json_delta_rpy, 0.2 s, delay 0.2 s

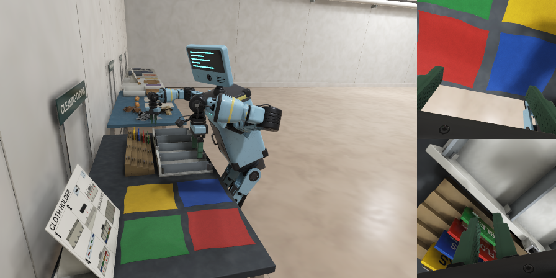R 476 -488 152, -1 0 -100, -86 51 1, 18. L 329 500 311, 0 0 -100, 0 -100 0, 110. Base. Camera 547 1519 743, -24 -91 -34, -97 24 4

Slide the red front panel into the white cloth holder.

{"right": {"position": {"x": 19.2, "y": 13.8, "z": -1.8}, "rotation": {"roll": -0.4, "pitch": -0.1, "yaw": 7.7}}}
